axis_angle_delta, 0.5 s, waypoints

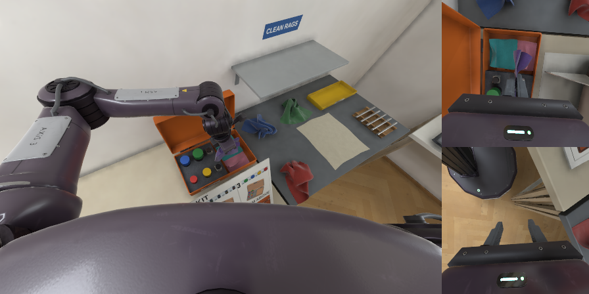R 102 -338 -10, 20 15 -97, 98 -2 20, 55. L 432 -24 193, 19 -17 -97, -87 -48 -9, 3. Base. Head 0 60. Camera 120 -3 729, 49 0 -87, 0 -100 0

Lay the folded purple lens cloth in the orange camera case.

right position: 0.0 0.0 0.0; rotation: -1.00 0.04 -0.03 0.1
left position: 0.3 -5.6 -3.7; rotation: -0.51 0.86 0.01 9.9; gripper: 0.1
base: 0.0 0.0 0.0
